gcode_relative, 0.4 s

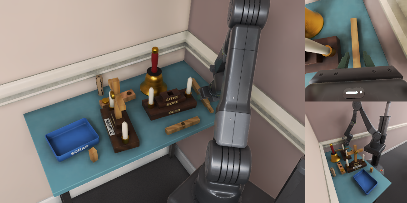R 389 -375 29, 51 -27 -82, -47 -88 0, 42. Camera -128 536 971, 49 -53 -70, -72 -70 3

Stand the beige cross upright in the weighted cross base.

G91 G1 X-0.5 Y0.1 Z-7.1
